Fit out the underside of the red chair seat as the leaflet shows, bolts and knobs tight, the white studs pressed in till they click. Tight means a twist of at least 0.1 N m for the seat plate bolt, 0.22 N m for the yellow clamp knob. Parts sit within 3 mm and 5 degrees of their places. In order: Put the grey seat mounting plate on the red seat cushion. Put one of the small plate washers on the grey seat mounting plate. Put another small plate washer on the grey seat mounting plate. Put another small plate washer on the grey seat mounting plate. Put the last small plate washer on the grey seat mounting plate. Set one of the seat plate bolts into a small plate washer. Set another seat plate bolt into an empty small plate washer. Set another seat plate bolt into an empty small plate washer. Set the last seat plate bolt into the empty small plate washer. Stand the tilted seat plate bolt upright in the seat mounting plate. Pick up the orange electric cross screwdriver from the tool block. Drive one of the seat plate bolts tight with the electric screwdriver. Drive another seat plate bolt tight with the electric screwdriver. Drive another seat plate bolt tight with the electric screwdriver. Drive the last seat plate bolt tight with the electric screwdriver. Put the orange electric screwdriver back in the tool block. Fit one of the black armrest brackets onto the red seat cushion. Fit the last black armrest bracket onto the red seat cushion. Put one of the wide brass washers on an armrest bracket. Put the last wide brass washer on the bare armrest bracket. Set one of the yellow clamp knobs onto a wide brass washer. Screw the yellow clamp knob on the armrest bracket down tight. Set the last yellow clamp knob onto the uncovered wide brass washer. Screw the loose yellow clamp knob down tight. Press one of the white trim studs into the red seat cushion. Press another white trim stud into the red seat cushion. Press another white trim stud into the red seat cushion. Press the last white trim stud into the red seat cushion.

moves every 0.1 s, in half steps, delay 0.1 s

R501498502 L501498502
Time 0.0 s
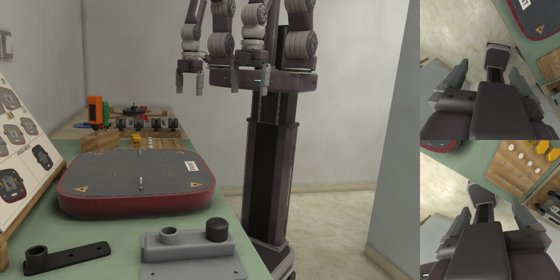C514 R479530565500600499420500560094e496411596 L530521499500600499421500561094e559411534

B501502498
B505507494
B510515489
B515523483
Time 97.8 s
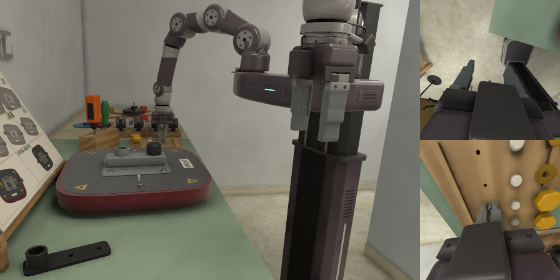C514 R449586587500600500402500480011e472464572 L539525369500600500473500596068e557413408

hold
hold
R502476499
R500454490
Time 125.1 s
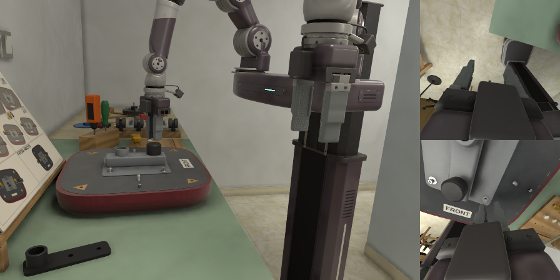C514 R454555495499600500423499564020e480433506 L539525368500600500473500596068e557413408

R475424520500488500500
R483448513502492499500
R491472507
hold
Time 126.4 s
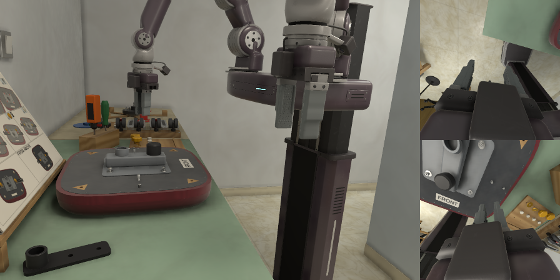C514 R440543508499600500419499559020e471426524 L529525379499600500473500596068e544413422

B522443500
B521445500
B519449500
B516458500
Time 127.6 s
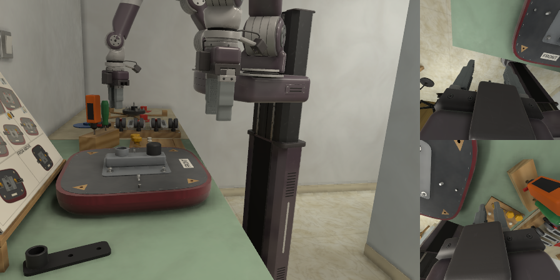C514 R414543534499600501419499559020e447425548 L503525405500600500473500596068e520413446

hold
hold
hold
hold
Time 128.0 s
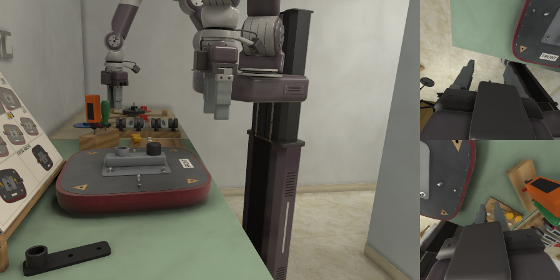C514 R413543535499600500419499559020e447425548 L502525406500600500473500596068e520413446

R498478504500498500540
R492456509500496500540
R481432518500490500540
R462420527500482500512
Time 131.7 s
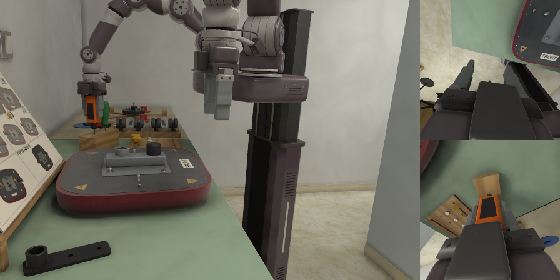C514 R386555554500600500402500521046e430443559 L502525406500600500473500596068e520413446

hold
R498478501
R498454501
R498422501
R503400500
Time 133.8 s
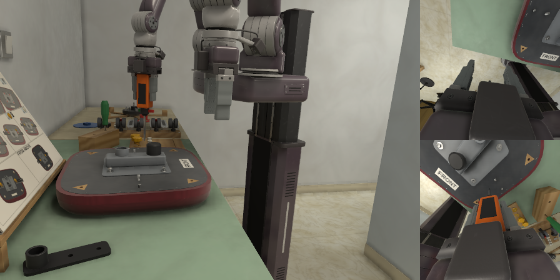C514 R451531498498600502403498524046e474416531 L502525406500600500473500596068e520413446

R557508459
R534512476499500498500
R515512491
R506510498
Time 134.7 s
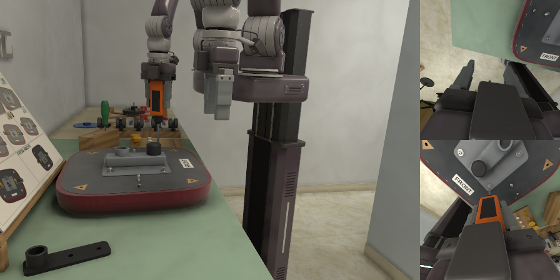C514 R460535491499600501403499525046e477419526 L502525406500600500473500596068e520413446

R500514503
R500510503
hold
hold
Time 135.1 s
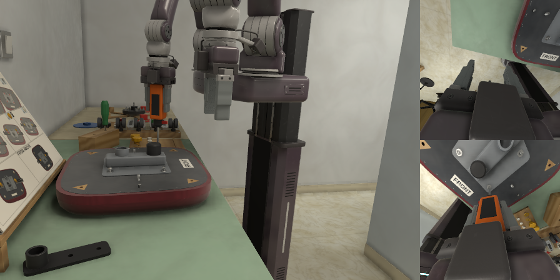C514 R459538491499600502403499525046e476421524 L502525406500600500473500596068e520413446

R502498503
hold
hold
hold
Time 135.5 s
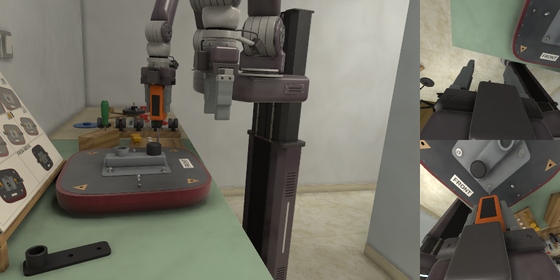C514 R460538491499600502403499525046e476421524 L502525406500600500473500596068e520413446

R500500503
R500504503
R500508503
R500510503
hold
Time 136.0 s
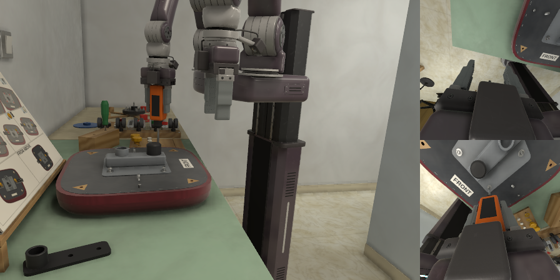C514 R460538491500600502403499525046e476421524 L503525406500600500473500596068e520413446

hold
hold
hold
hold
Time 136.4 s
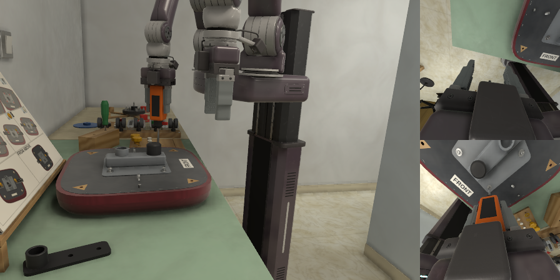C514 R460538491500600502403499525046e476421523 L503525406500600500473500596068e520413446

R501510504
hold
hold
hold
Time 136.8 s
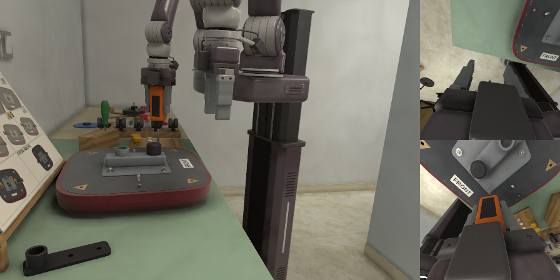C514 R460539491499600502403499524046e476422523 L503525406500600500473500596068e520413446

R498510504
hold
hold
hold
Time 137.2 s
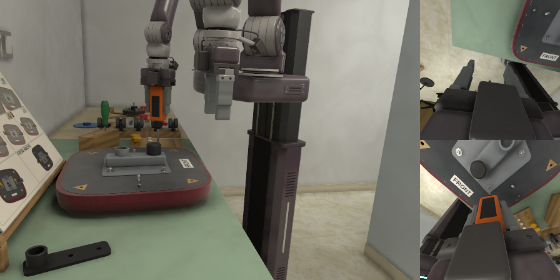C514 R460539491500600502403499525046e476422523 L503525406500600500473500596068e520413446

R500510503
hold
hold
hold
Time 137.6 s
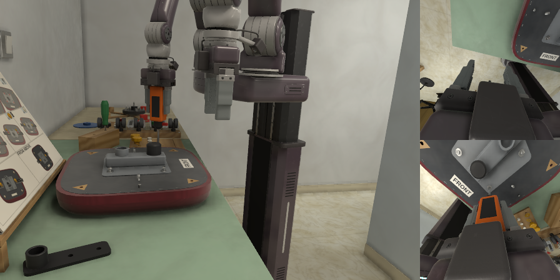C514 R460539491500600502403499525046e476422523 L503525406500600500473500596068e520413446

hold
hold
R501510504
hold
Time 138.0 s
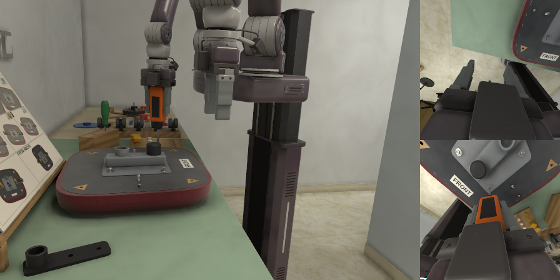C514 R460539491500600502403499525046e476422523 L503525406500600500473500596068e520413446

hold
hold
R498510504
hold
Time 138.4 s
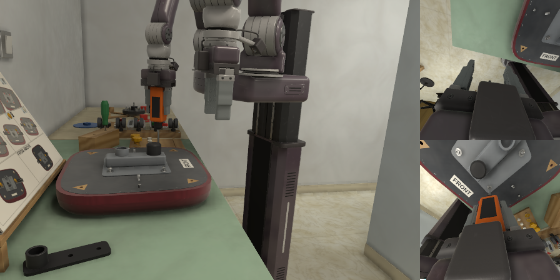C514 R460540491499600502403499524046e476422523 L503525406500600500473500596068e520413446

hold
hold
hold
R500510503
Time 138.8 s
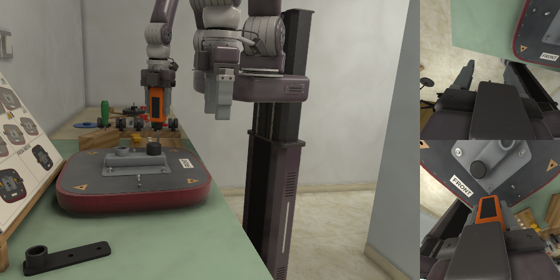C514 R460540491500600502403499525046e475422523 L503525406500600500473500596068e520413446

hold
hold
hold
hold
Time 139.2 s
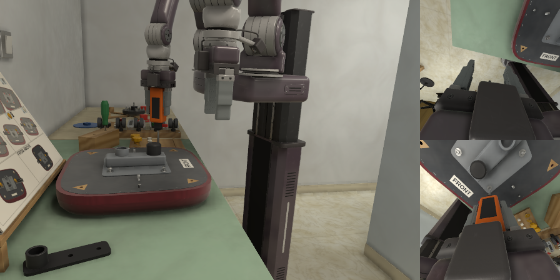C514 R460540491500600502403499524046e475422523 L503525406500600500473500596068e520413446

hold
R498510504
hold
hold
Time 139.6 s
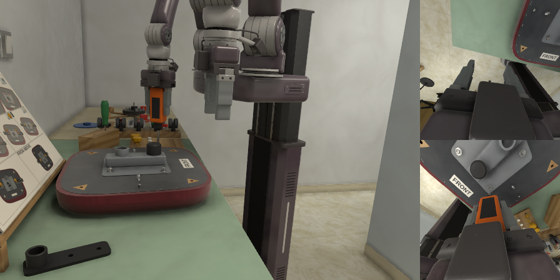C514 R460540491500600502403499523046e475422523 L503525406500600500473500596068e520413446

hold
hold
hold
R500508503498500501500
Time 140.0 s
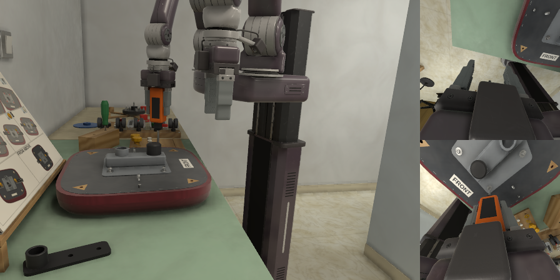C514 R460540491500600502403499523046e475422523 L503525406500600500473500596068e520413446

R500506503498494501500
R500502503
R500496503
R500488503
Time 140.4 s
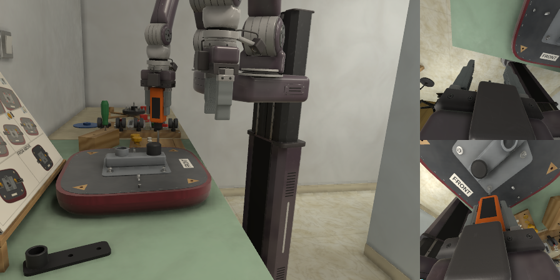C514 R460540491500600501402499520046e476422523 L502525406500600500473500596068e520413446

R500480503
R501482504
R502492503500498500500
R501496502
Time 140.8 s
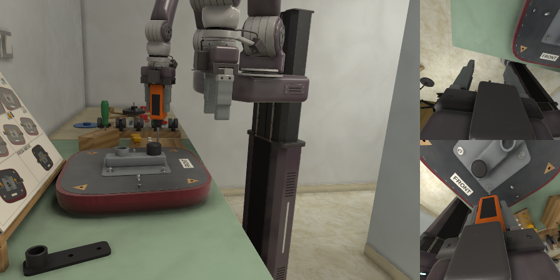C514 R459538491499600501402499520046e476421525 L502525406500600500473500596068e520413446

hold
R501494502
R502480499
R504462492500498500500
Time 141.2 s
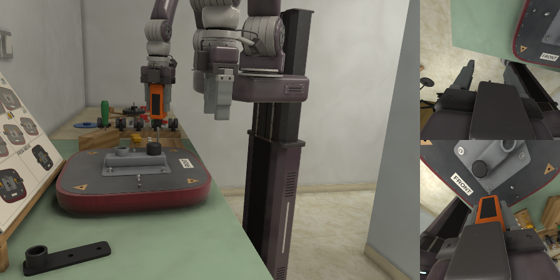C514 R459536491499600501402499519046e477420525 L502525406500600500473500596068e520413446

R510442477500496500500
R514428459500492500500
R518430438500488500500
R523446422500486500500
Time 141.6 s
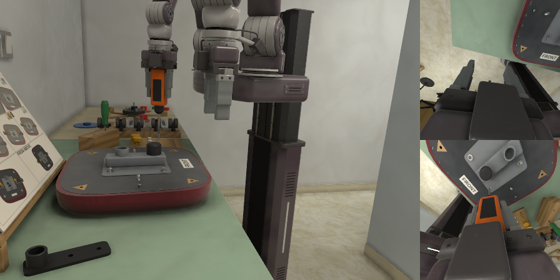C514 R462523482499600502401499514046e481415527 L502525406500600500473500596068e520413446

R527486411500484500500
R527526408500484500500
R522552424497486500500
R516556442497490500500
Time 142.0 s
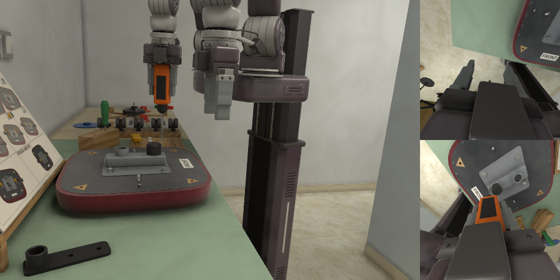C514 R467526463499600502400499503046e482424514 L502525406500600500473500596068e520413446

R511548466497492500500
R508534484
R505522496
R501512502
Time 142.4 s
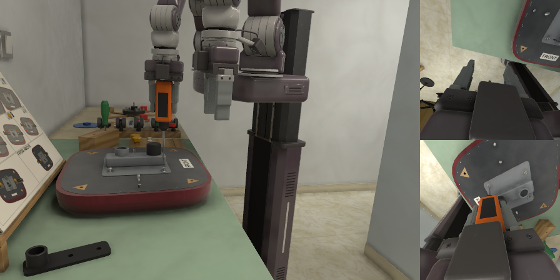C514 R469534457499600502400499499046e482430509 L502525406500600500473500596068e520413446

R500504503
hold
hold
hold
R502504503
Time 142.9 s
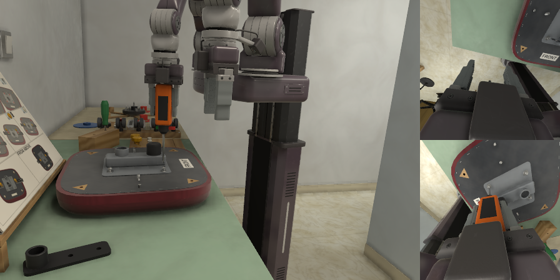C514 R469536457499600501400499499046e482431508 L502525406500600500473500596068e520413446

R501512502
R501512502
R501510502497500500500
hold
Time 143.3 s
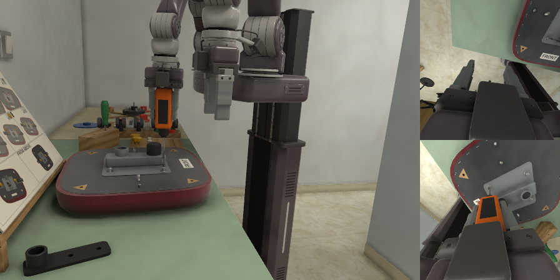C514 R469538457499600501400499499046e482433507 L502525406500600500473500596068e520413446

R500500503
hold
hold
hold
R501504502
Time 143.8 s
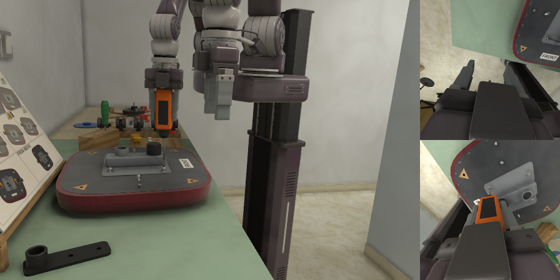C514 R469539458500600501400500499046e482433507 L502525406500600500473500596068e520413446

R500508503
R500510503
hold
hold
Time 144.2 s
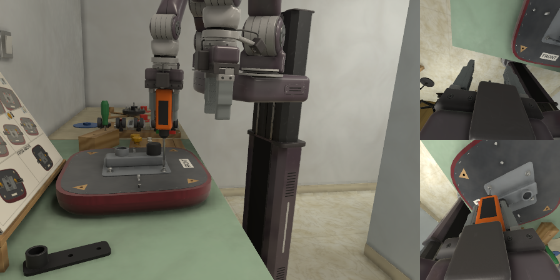C514 R469539458500600501400500499046e482433507 L503525406500600500473500596068e520413446

hold
hold
R500512503
hold
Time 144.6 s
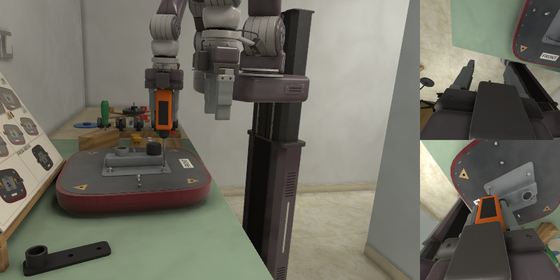C514 R469539458500600501400500499046e482433507 L503525406500600500473500596068e520413446

R500510503
hold
hold
R498510501
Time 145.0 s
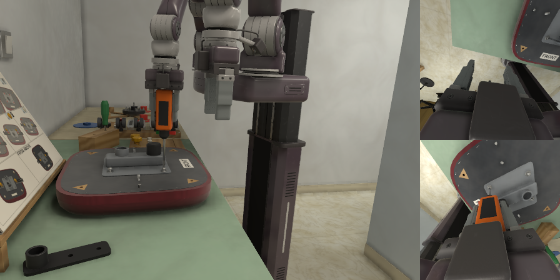C514 R469539458500600501400500499046e482433507 L503525406500600500473500596068e520413446

hold
R500510503
R500510503
hold
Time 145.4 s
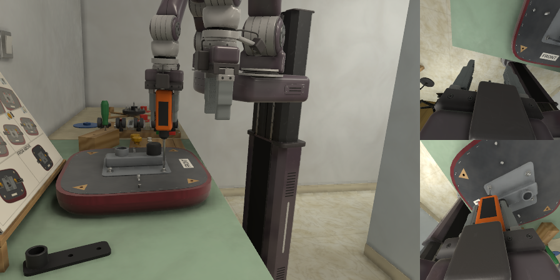C514 R469539458500600501400500499046e482433506 L503525406500600500473500596068e520413446

hold
R500510503
hold
R500510503
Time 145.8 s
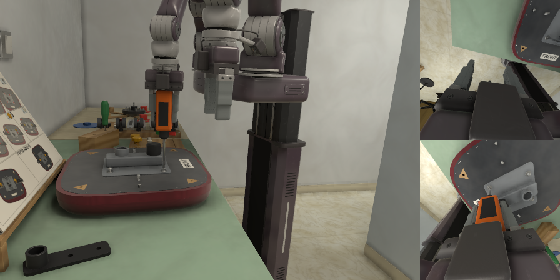C514 R469539458500600501400500499046e482434506 L503525406500600500473500596068e520413446

hold
hold
R498510501
hold
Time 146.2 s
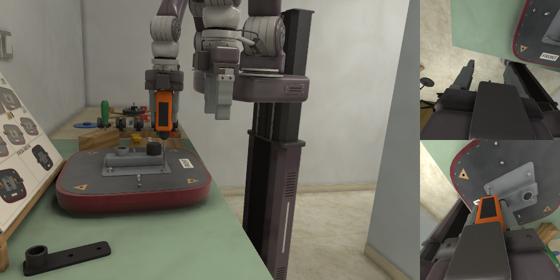C514 R469540458499600501400500499046e482434506 L503525406500600500473500596068e520413446

R500510503
R500510503498500501500
hold
R500512503
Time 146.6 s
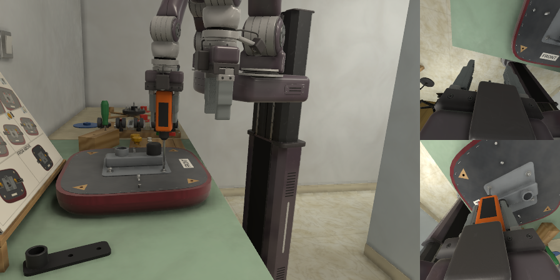C514 R469540457499600501400500499046e482434506 L503525406500600500473500596068e520413446

hold
hold
hold
hold
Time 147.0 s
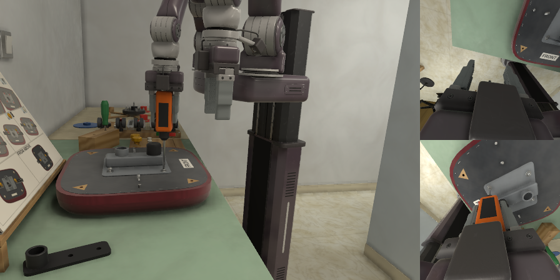C514 R469540457499600501400499499046e482434506 L503525406500600500473500596068e520413446

hold
hold
R500510503
hold
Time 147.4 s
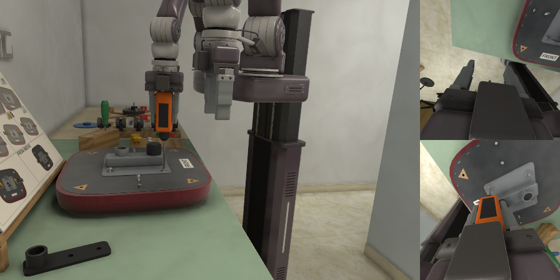C514 R469540457499600501400500499046e482434506 L503525406500600500473500596068e520413446

R500512503
hold
hold
hold
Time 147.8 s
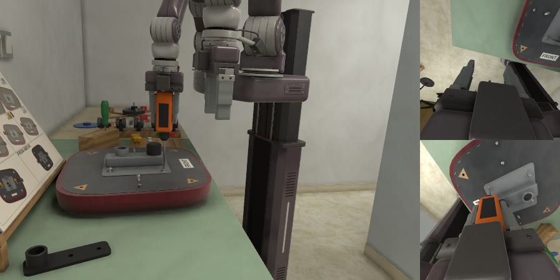C514 R469540457499600501400499497046e482434506 L503525406500600500473500596068e520413446

hold
R500510503
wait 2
R500510503498498501500
R500508503498492501500
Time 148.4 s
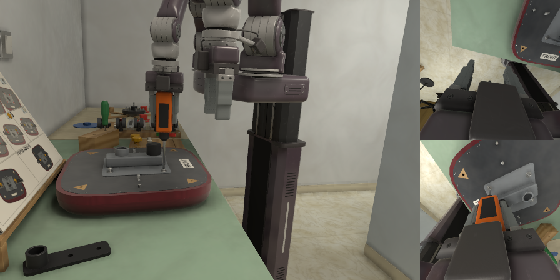C514 R469540457499600501400499498046e482434506 L503525406500600500473500596068e520413446

R498504504
R497498502
R498488501
R500480503
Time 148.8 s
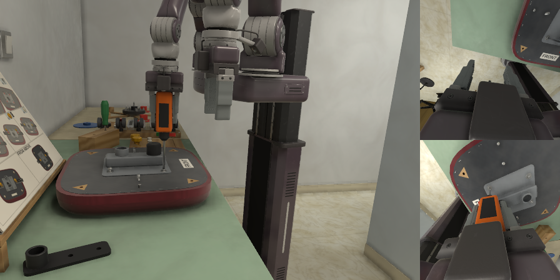C514 R469540458500600501400500494046e482434507 L502525406500600500473500596068e520413446

R500482503
hold
hold
hold
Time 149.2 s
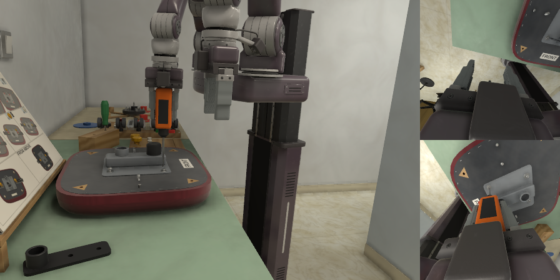C514 R469538457499600500400499494046e482432507 L502525406500600500473500596068e520413446

R501482502
R502466503
R502460503
R501466504
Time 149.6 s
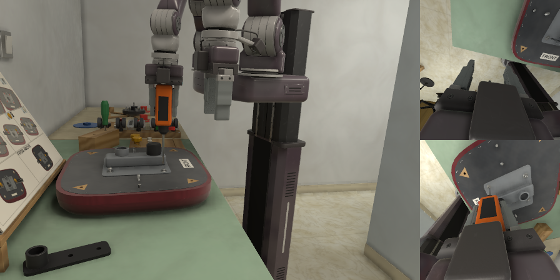C514 R469534457499600500400499494046e483429509 L502525406500600500473500596068e520413446

R500480503
hold
hold
R502496503
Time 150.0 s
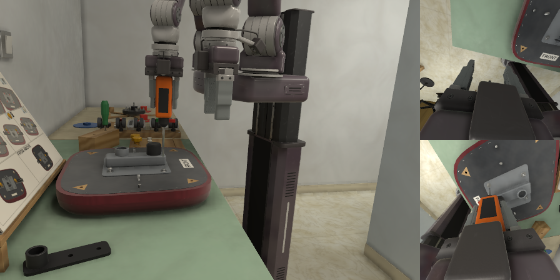C514 R469531457499600501400499494046e483428510 L502525406500600500473500596068e520413446

B501500500
B509502500
B523506500
B538511500
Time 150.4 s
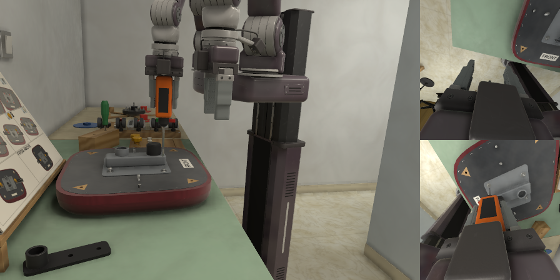C514 R469530457498600500400498494046e482428509 L502525406499600500473500596068e519413445

B547513499
B549513499
B543512499
B531509500
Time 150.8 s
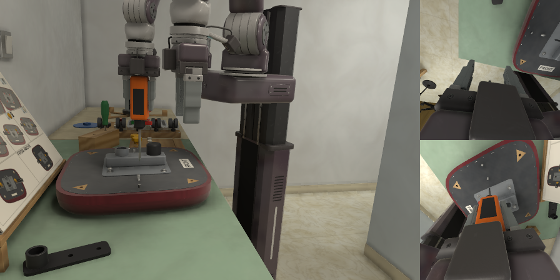C514 R450531442499600501400499494046e463428494 L483526391500600500474500596068e500413430

B515504500
hold
hold
hold
